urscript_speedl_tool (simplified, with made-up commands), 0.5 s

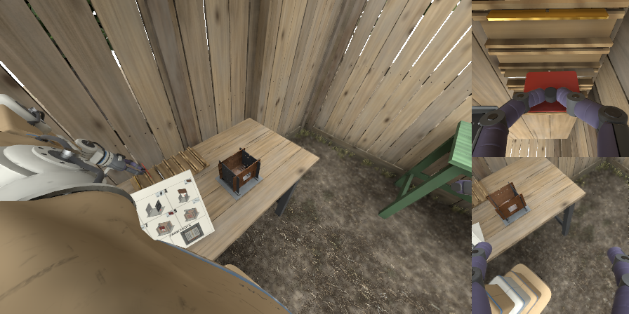R 343 159 102, -9 73 68, 100 8 5, 126, tips 0 -74 146, 0 74 147. L -456 590 481, 38 86 33, -68 2 73, 9, tips 0 14 145, 0 -12 145. Base. Head 36 46. Camera 713, 0 72 69, 100 0 0

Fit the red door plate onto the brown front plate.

right: speedl(in_tool([0.000, 0.000, 0.000, 0.00, 0.00, 0.00]), a=5)
right: rq_move(0)
right: set_thumb([0.000, 0.000, 0.000])
right: set_index([0.000, 0.000, 0.000])
left: speedl(in_tool([-0.203, -0.053, 0.061, -0.21, -0.02, -0.35]), a=5)
left: rq_move(255)
left: set_thumb([0.000, 0.000, 0.000])
left: set_index([0.000, 0.000, 0.000])
set_base([0.000, 0.000, 0.000])
set_head([0.00, 0.00])
